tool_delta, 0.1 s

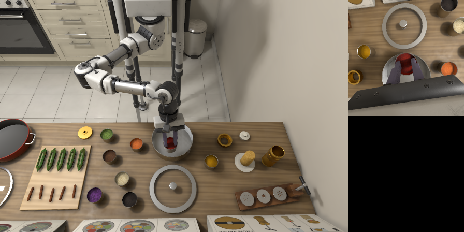R 2 761 382, 6 92 -38, -98 -1 -18, 28. Base. Camera 883, 2 83 56, 100 -2 0

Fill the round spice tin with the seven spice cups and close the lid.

R486516504500499502504 B500500500
